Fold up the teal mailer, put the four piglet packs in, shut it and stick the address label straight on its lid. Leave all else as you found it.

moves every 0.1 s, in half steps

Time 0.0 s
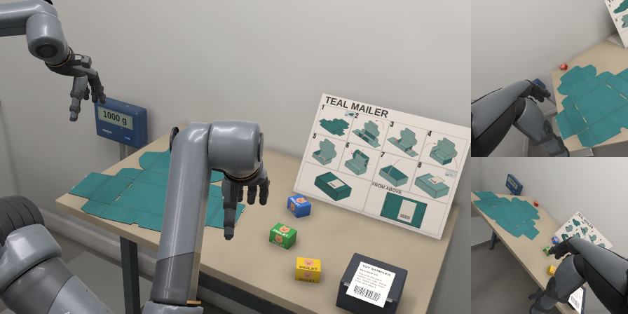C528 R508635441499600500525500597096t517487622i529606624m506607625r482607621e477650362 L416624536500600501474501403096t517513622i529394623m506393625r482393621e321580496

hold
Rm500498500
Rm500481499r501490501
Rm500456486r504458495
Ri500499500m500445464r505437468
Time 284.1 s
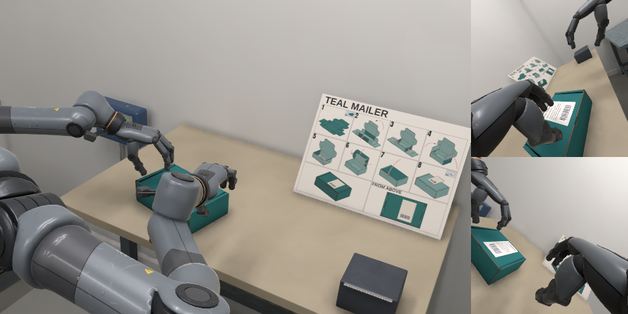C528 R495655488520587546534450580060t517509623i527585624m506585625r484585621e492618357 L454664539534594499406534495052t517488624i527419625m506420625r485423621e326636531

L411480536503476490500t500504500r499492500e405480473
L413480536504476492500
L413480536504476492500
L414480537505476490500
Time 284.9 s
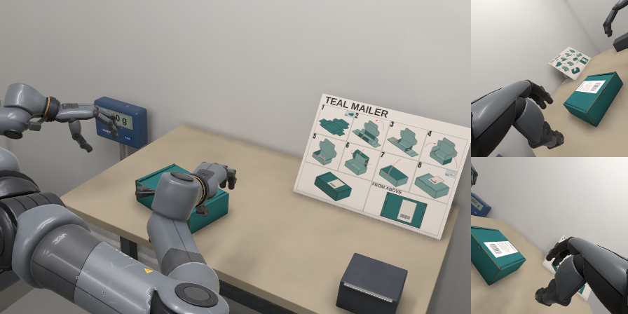C528 R495655488520587546534450580060t517509623i527585624m506585625r484585621e492618357 L416655556544588518419548465060t517492624i527415625m506415624r484415621e289625512

L446488522502486495500
hold
hold
hold
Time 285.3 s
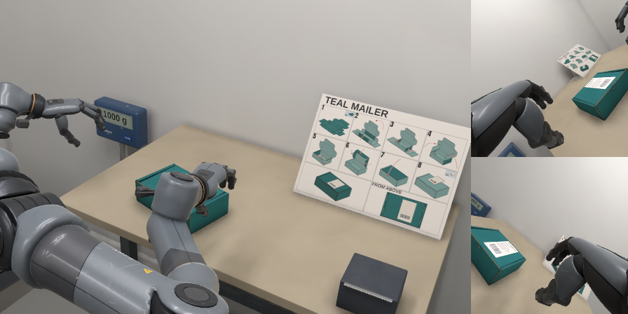C528 R495654488520587546534450580060t517509623i527585624m506585625r484585621e492618357 L409653559545587522423550461060t517492624i527415625m506415624r484415621e285623508

hold
L498500501
hold
hold
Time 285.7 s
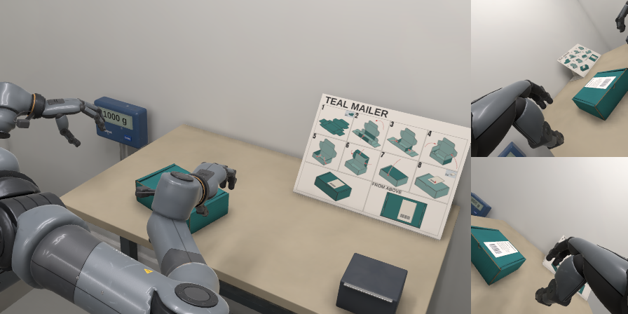C528 R495654488520587546534450580060t517509623i527585624m506585625r484585621e492618357 L409653559545587522423550461060t517492624i527415625m506415624r484415621e285623508

hold
hold
hold
hold
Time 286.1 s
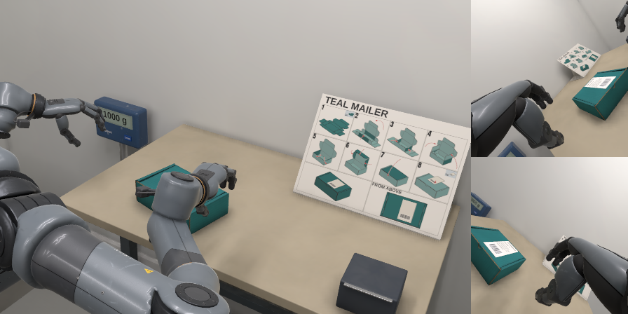C528 R495655488520587546534450580060t517509623i527585624m506585625r484585621e492618357 L409654559545587522423550461060t517492624i527415625m506415624r484415621e285623508

hold
hold
hold
hold
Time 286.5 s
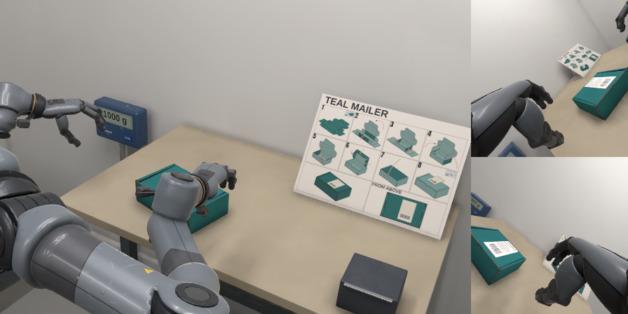C528 R495655488520587546534450580060t517509623i527585624m506585625r484585621e492618357 L409654559545587522423550461060t517492624i527415625m506415624r484415621e285623508

done
